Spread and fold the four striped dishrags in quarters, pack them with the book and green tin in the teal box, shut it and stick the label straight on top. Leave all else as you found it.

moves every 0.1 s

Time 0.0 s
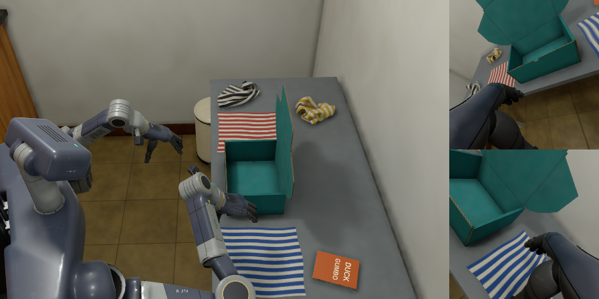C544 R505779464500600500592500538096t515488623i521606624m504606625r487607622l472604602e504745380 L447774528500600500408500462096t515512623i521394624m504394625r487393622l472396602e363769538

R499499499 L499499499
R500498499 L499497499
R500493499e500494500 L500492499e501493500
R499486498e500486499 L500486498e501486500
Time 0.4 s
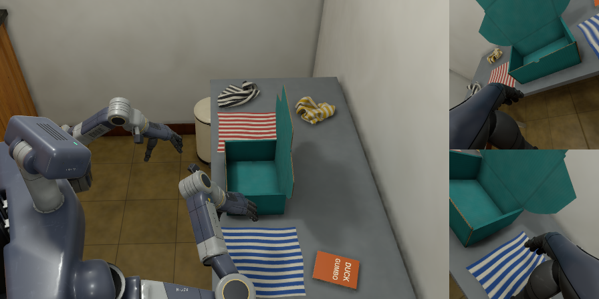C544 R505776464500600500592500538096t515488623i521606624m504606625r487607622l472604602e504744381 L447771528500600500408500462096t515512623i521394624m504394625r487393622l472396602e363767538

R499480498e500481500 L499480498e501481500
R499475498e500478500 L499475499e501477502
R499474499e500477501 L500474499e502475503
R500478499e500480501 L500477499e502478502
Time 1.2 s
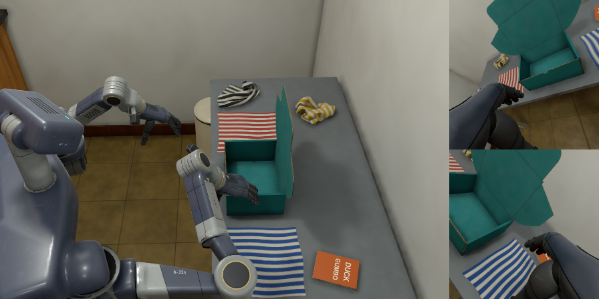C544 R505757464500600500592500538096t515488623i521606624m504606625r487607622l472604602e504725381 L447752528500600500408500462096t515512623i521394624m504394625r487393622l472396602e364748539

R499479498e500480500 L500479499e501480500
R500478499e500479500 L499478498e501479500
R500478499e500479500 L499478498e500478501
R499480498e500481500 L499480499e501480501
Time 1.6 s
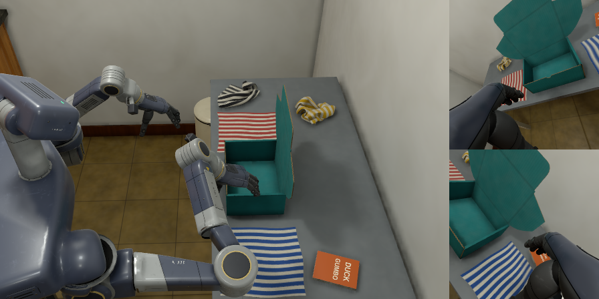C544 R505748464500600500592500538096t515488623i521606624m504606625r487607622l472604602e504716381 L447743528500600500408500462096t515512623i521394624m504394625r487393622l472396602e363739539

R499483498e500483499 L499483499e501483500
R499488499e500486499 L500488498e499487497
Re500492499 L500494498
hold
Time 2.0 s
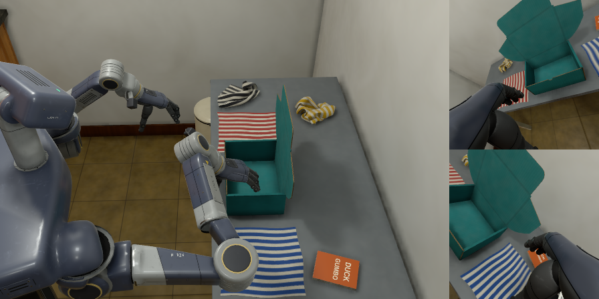C544 R505744464500600500592500538096t515488623i521606624m504606625r487607622l472604602e504710380 L447739528500600500408500462096t515512623i521394624m504394625r487393622l472396602e363733538

R500500498
hold
L499499499
B500501499
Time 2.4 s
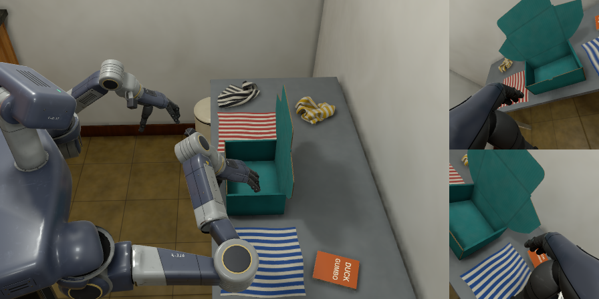C544 R505744464500600500592500538096t515488623i521606624m504606625r487607622l472604602e504710380 L447739528500600500408500462096t515512623i521394624m504394625r487393622l472396602e363734538

B500505491
B501513476
B502522460
B502529447
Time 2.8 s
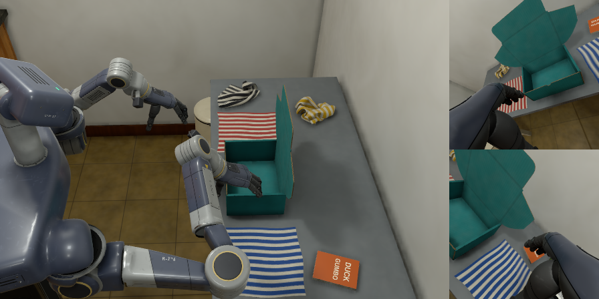C544 R507744459500600500595500530096t515488623i521606624m504606625r487607622l472604602e500710378 L455739529500600500405500470096t515512623i521394624m504394625r487393622l472396602e370734545

B503534438
B503536435
B503535436
B503532442
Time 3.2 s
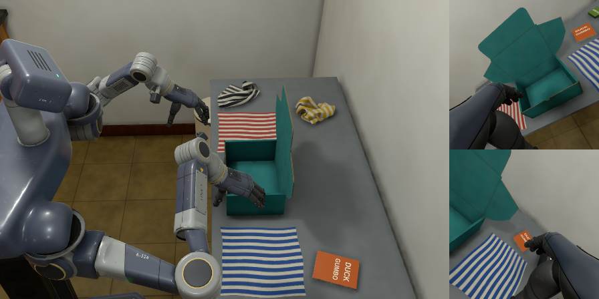C544 R508744452500600500599500510096t515488623i521606624m504606625r487607622l472604602e486710372 L471739530500600500401500490096t515512623i521394624m504394625r487393622l472396602e391734561

B503526452
B502518466
B500509483
hold
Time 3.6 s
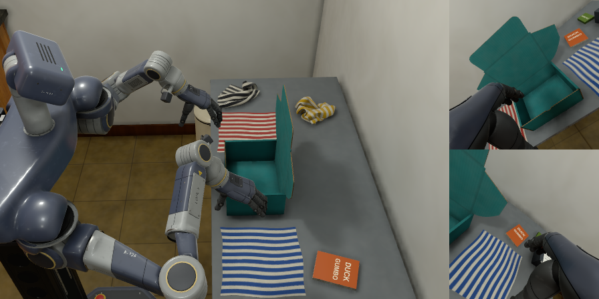C544 R509744448500600500600500502096t515488623i521606624m504606625r487607622l472604602e478710370 L479739529500600500400500498096t515512623i521394624m504394625r487393622l472396602e404733569

hold
hold
hold
hold
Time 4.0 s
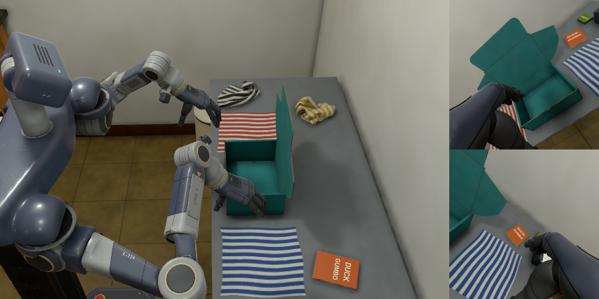C544 R509744447500600500600500502096t515488623i521606624m504606625r487607622l472604602e478710370 L479739529500600500400500498096t515512623i521394624m504394625r487393622l472396602e404734569

hold
hold
hold
hold
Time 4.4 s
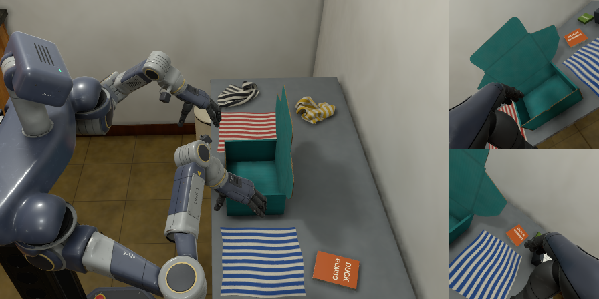C544 R509744448500600500600500502096t515488623i521606624m504606625r487607622l472604602e478710370 L479739529500600500400500498096t515512623i521394624m504394625r487393622l472396602e404734569

Rt500501500i500499500m500499500r500499500 L499499498t500499500i500501500m500501500r500501500
R499501497 L500501493l500501500
R499502495500499500500t500502501i500498501m500497500r500497500l500498501 L501502486500501500500t500498501i500502501m500503500r500503500l500502501
R499503491500498500500r500498500 L503504478500502500500
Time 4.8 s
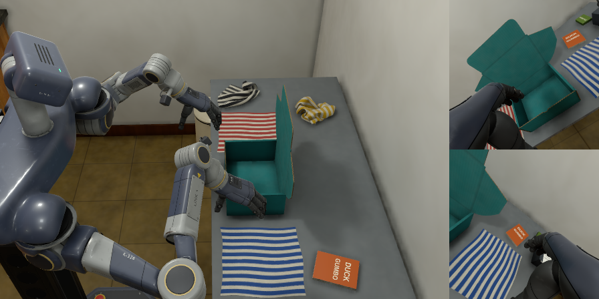C544 R509745446500600500600500503096t515490623i521604625m504604625r488604622l472603603e478711369 L479740525500600500400500499096t515511623i521396625m504396625r488396622l472397603e406734569

R498505489500498500500t500504501i500496501m500496500r500497500l500498501 L504506471500502500500t500496501i500504501m500504500r500504500l500501501
R498508487500498500500t500507502i500496501m500500501r500497500l500498501 L506508465500502500500t500493502i500504501m500501500r500503500l500502502
R498510486500497500500t500513502i500493501m500499500r500494500l500496502 L507511461500503500500t500487502i500507501m500502500r500506500l500505503e532495498
R498513485501497500500t500504500i500496500m500496500l500499500 L508514460500503500500t500497500i500503500m500501500l500502501
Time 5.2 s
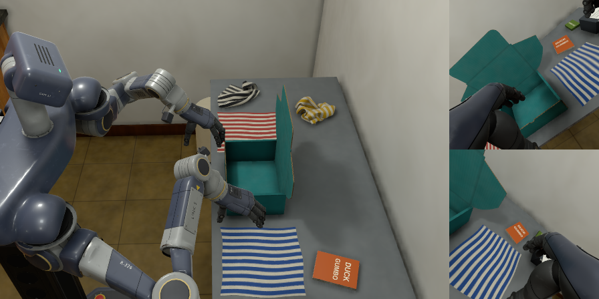C544 R508749441500600500600500507085t515500626i521597626m504602626r488599622l472600605e475714363 L482744510499600500400499503085t515500626i521403626m504398625r488401622l472401605e418732568

R497515485501497500500t500501499i500497499m500492499r500495500l500498501 L508516461500503499500t500490501i500505501m500504500r500504500l500504502
R497516485500497500500t500499499i500498499m500496500r500496500l500496502 L508518463500503499500t500503499i500500499r500503500l500501500
R498517487500497500500t500502500i500496500m500495500r500495500l501493504e490507485 L508519465500503500500t500500499i500502499m500505500r500505500l501505502
R497519488500497500500t500504500i500495500m500495500r500495500 L509521469500502500500i500501499m500505500r500505500l500501500
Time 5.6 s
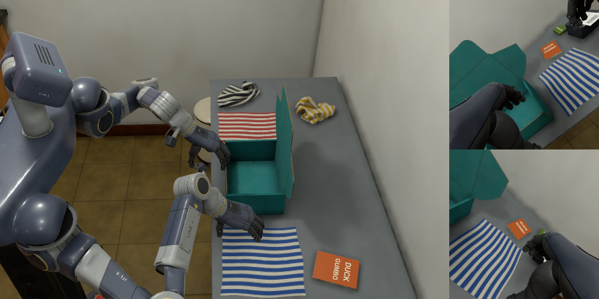C544 R508756435500600500599500512079t515500625i521593625m504595625r488593622l472594607e470718356 L487753494500600500400500507081t515500625i521405625m504403625r488406622l472404606e432733563

R497520489500498499500i500494500m500495500r500495500l500494502 L509522473500502500500t500498499i500504500m500509500r500505500l500507503
R497521491500498500500t500503500i500495500m500495500r500495500 L509523477500503499500t500496500i500505500m500505500r500505500e514508489
R497521492500497500500t500503500i500495500m500495500r500495500l500495501 L509523480500503499500t500495500i500505500m500505500r500505500l500507502
R497522493500497500500t500503500i500496500m500495500r500496500 L509524484500502500500t500495500i500505500m500505500r500505500
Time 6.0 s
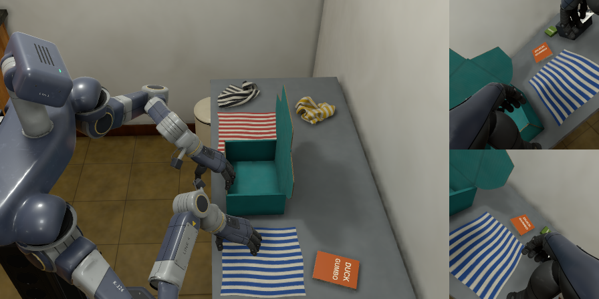C544 R507766431500600500599500516068t515504625i521586625m504588625r488587622l472588609e465724350 L491764484500600501401500511070t515496624i521411625m504411625r488413622l472412609e439737558

R496524494500498500500t500503500i500496500m500495500r500496500l500497500 L509526487499502500500t500496500i500505500m500505500r500504500l500503500
R496526494500498500500t500503500m500496500e490511493 L509528490499502499500t500496500i500505500m500505500
R497528494500498500500t500503500i500497500m500496500r500497500l500498500e490511493 L510531491500502499500t500495500i500503500m500501500r500503500l500502500
R497531495500498499500t500503500e489514494 L510534492500503500500t500482499i500509500m500505500
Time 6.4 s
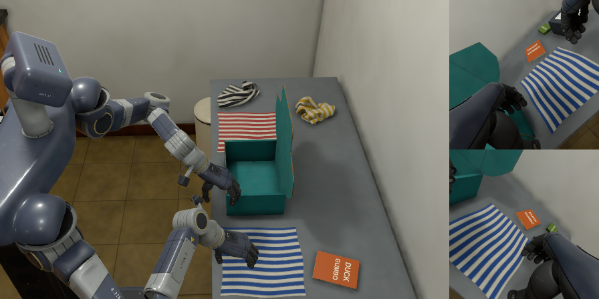C544 R506779429500600500598500519060t515507625i521582625m504583625r488583622l472585609e461729347 L496777479500600500401500514059t515490624i521416625m504416625r488417622l472415609e439743554

R496534496500498499500t500504500i500498500m500497500r500498500l500498500e489516496 L510535492t500499500i500501500m500501500r500503500l500503500
R496534496500498500500l500498500e489516497 L511536494500502499500t500491499i500507499m500505499
R496533497t500504500i500498500m500498500r500498500l500498500e490515498 L510536495t500504500i501500500m500502500r500502500l500502500
R496529498500499500500t500500499i500499500m500499500 L508531498500501500500i500500501m500502500
